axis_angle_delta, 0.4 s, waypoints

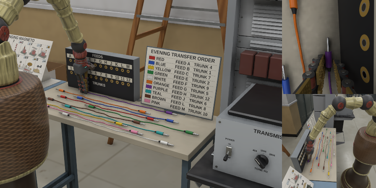R 702 283 24, 16 9 -98, 98 12 17, 18. Base. Camera -649 -1320 803, 70 61 -36, 65 -76 -1

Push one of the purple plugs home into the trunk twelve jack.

position: -0.1 0.1 -0.1; rotation: 0.76 -0.64 0.12 0.2; gripper: 0.0
base: 0.0 0.0 0.0
